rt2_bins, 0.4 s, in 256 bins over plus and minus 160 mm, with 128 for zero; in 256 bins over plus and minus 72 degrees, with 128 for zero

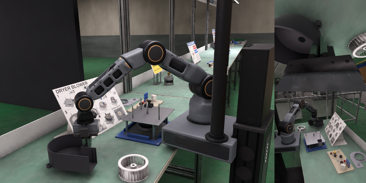R 377 458 81, 0 0 -100, -78 -63 0, 6. Base. Camera -334 1054 550, 58 -77 -26, -81 -59 -3

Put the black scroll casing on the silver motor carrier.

0 128 100 190 128 128 139 255 128 128 128
